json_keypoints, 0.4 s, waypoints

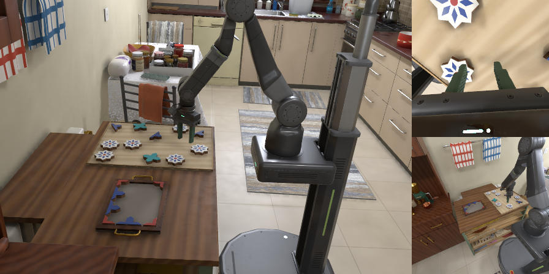R 457 -57 63, 1 1 -100, 81 -58 0, 48. Base. Camera 425 1395 787, -3 -90 -44, -100 1 5
{"arm": {"points": [456.7, -58.2, 182.6, 429.8, -37.6, 62.6, 485.1, -77.2, 62.7]}, "base": [0.0, 0.0, 0.000]}

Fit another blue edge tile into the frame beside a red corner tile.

{"arm": {"points": [398.9, -179.3, 170.8, 375.3, -154.5, 50.9, 422.4, -203.5, 50.8]}}
